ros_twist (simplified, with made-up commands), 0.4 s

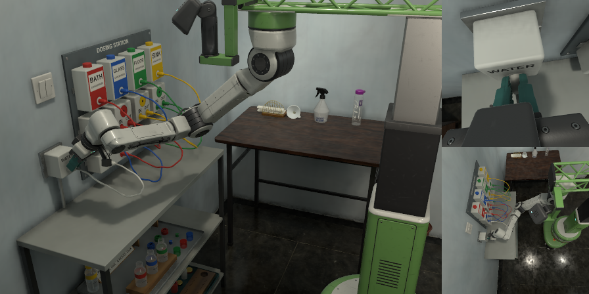R 936 249 189, 67 1 -75, 2 -100 0, 14. Base. Camera -62 1290 842, 37 -84 -40, -92 -39 -2

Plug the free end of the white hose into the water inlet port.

twist: {linear: {x: 0.004, y: 0.002, z: 0.001}, angular: {x: 0.01, y: 0.01, z: -0.01}}
gripper: {position: 0.029}
cmd_vel: {linear: {x: 0.000, y: 0.000}, angular: {z: 0.000}}
